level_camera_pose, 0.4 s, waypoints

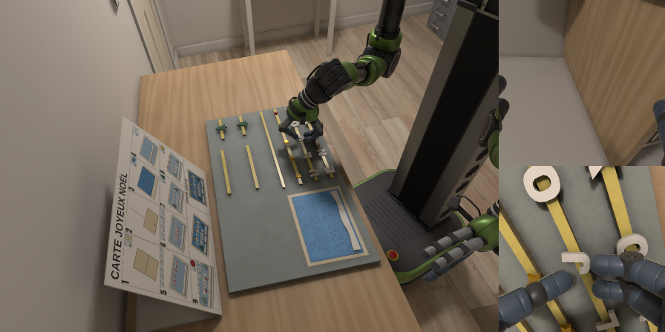R 89 749 739, -3 100 0, 99 3 -11, 14, tips 0 -16 129, 12 15 131, -12 15 131. L 285 633 265, -85 34 -40, 31 94 15, 126, tips 0 75 145, 12 -74 147, -12 -74 147. Base. Camera 776, -7 76 65, 100 9 0
R522687435497600500599503489014t500500500i500500500m500500500 L571658316415534460531594515126t500500500i500500500m500500500 B500500500

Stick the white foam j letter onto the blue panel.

R522685438498600500600502497022t500496500i500504500m500504500
